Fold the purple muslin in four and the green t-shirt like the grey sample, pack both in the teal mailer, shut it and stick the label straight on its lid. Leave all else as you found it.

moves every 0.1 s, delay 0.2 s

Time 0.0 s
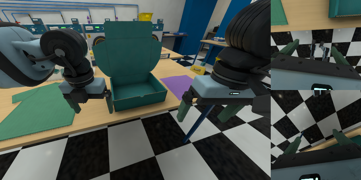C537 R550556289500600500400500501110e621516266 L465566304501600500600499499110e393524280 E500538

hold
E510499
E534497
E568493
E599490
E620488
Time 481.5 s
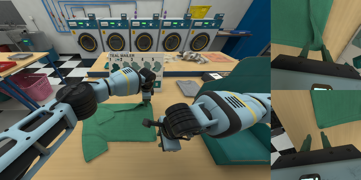C541 R531611288494599510501490599033e610551287 L519619350505600505501495600038e457555299 E500542

L500511500
hold
hold
L500500500
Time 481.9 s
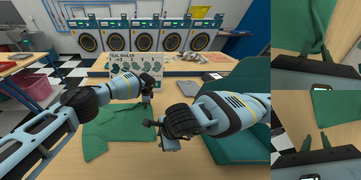C541 R531611288494599510501490599033e610551287 L519625350505600505501495600038e458558298 E500542

hold
L500500500500499500493
hold
hold
hold
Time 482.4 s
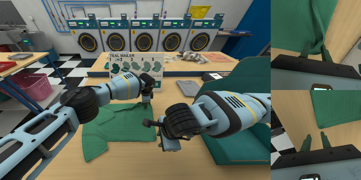C541 R531611288494599510501490599033e610551287 L519625350505600505500495600031e458558298 E500542

L500500500500500500495
hold
hold
hold
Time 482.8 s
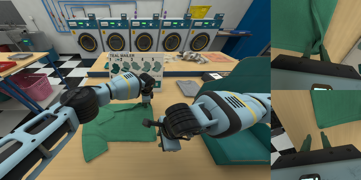C541 R531611288494599510501490599033e610551287 L519625350505600505500495600026e458558298 E500542

L500500500500500500493
hold
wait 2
L500500500500500500494
hold
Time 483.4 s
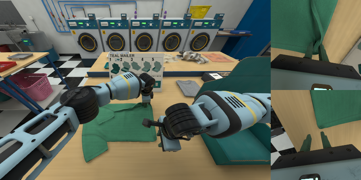C541 R531611288494599510501490599033e610551287 L519625350505600505500495600019e458558298 E500542

hold
hold
L500500500500500500496
hold
L500500500500500500497
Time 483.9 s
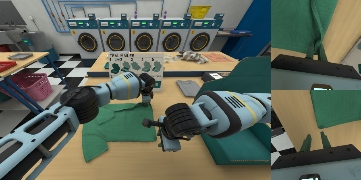C541 R531611288494599510501490599033e610551287 L519625350505600505500495600009e458558298 E500542

hold
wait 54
L501496500
L501492500
L502489499501501499500
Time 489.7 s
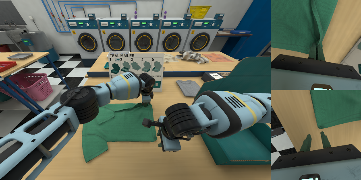C541 R531611288494599510501490599033e610551287 L519625350505600505500495600003e458558298 E500542

L502489497
L503490496500500500500
L506493495
L509497491
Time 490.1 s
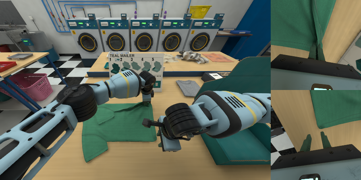C541 R531611288494599510501490599033e610551287 L520620349506600506501494600003e456556299 E500542

L511500487
L510502487
L509503488499500500500
L506505490497500500500
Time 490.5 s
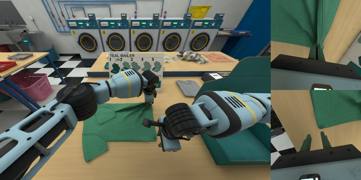C541 R531611288494599510501490599033e610551287 L523619345506600506501494600003e457555299 E500542

L505507492496500500500
L503507494497500500500
L502506495498500500500
L501504497
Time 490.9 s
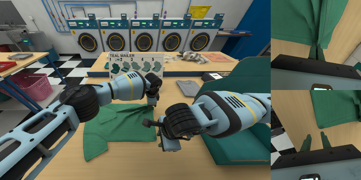C541 R531611288494599510501490599033e610551287 L526621341505600502501498600003e459557298 E500542

hold
hold
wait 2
L500504501
L500506501499500500517
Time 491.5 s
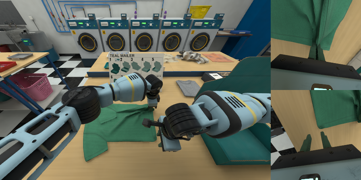C541 R531611288494599510501490599033e610551287 L527622339505600500501499600003e460558298 E500542

L500505501
hold
L500500500
hold
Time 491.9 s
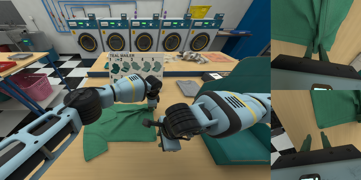C541 R531611288494599510501490599033e610551287 L527624340505600499501500600020e461559297 E500542

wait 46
L500496498
L500491496
L499484495
L497478493500500500505
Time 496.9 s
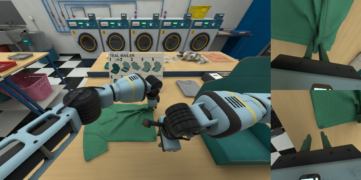C541 R531611288494599510501490599033e610551287 L527623339505600500501500600020e460558297 E500542

L493471492
L487467491500500500504
L480468488
L477473487
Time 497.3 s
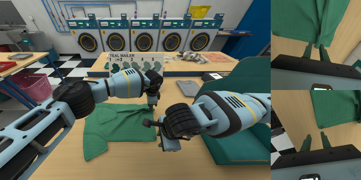C541 R531611288493599510501490599033e610551287 L524611336506600500501500600029e453551300 E500542

L484484492
L494494497
hold
hold
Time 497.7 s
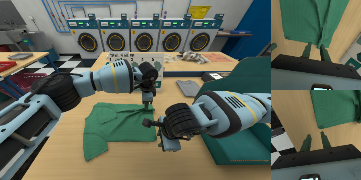C541 R531611288494599510501490599033e611551287 L517603332506600500501500600029e444548301 E500542

hold
hold
R500500501 L493501494
R499501502 L485501488
R498502502 L479500485499500501500
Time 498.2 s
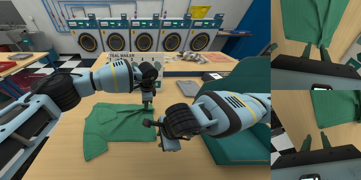C541 R531611288494599510501490599033e610551287 L517603332505600500501500600029e444547301 E500542

R498502502499500499500 L477500483
R498502503 L475500480499500501500
R498502504499500499500 L472500478499500501500
R498503504 L468500476499500501500
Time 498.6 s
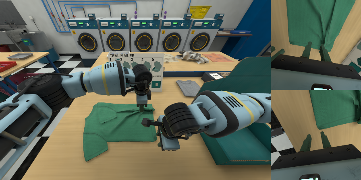C541 R530611289494599509501491600033e609551287 L508603325505600499501500600029e431547301 E500542

R498503504499500499500 L465500473499500502500
R497503505498500499500 L463500471498500502500
R497504505 L462500470498500502503
R496504505499500499500 L461500469498500502500
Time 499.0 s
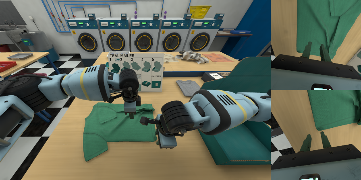C541 R529612291495600508501492600033e608552288 L495603315503600499501501600029e419547299 E500542

R496504505498501499500 L461501469498500502500e462497484
R497504506498501499500 L462503471e463497482
R497504506498500499500 L464505472
R497504506 L467508474
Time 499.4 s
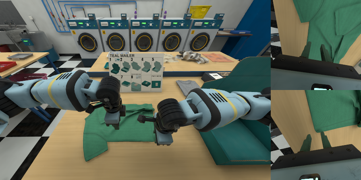C541 R528614293497600505501495600033e606552289 L479603302500600497501503600032e402547293 E500542

R497504505499500499500 L469511476
R497504505499500499500 L473514478
R497503505499500499500 L476514481
R498502504499500499500e495497503 L480514484
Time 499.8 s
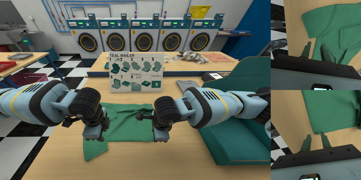C541 R526616295498600503501497600033e604553291 L464606291500600497501503600032e388548284 E500542

R498502503499500499500 L483513486
R498502503 L486512488
R498502503499500500500 L488511491
R498502503 L489510492
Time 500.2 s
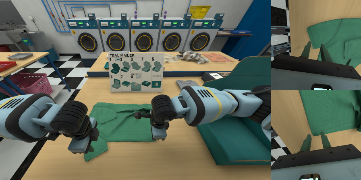C541 R525617297500600501501499600033e601553292 L454613283500600496501504600032e377552275 E500542

L491508493
R499501501 L495504495
hold
hold
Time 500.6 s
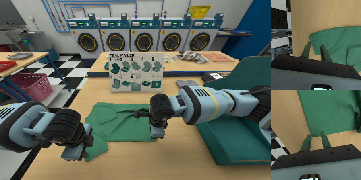C541 R525617298500600500501500600033e601553292 L450616280500600496501504600032e374553271 E500542

hold
R501503500 L500503500
R501506500500500499500 L499507500501500500500
R501510500 L499511499
R501512500 L498512499501500500500
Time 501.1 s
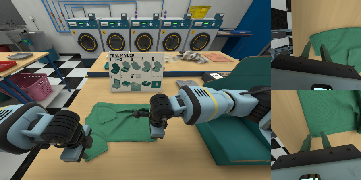C541 R525618298500600500501500600033e600554292 L449618279500600496501504600032e374554270 E500542

R502513500 L498513499502500500500e499503498
R502512501 L498513499
R501511501 L499510499502500500500
R500508500 L499508499
